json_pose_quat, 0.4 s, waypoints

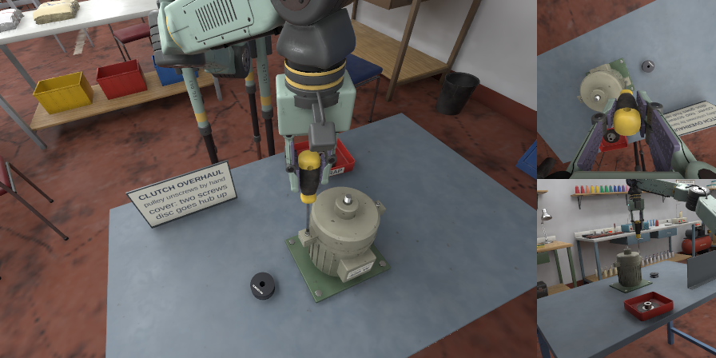R 825 1 334, 0 0 -100, -31 -95 0, 31. Base. Camera 1074 -124 628, -66 16 -74, 32 95 -8
{"arm": {"position": [0.825, 0.001, 0.334], "rotation": [0.002, -0.987, 0.158, -0.001], "gripper": 0.031}, "base": [0.000, 0.000, 0.000]}

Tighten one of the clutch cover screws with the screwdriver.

{"arm": {"position": [0.827, -0.001, 0.334], "rotation": [0.002, -0.953, -0.302, 0.000], "gripper": 0.022}}
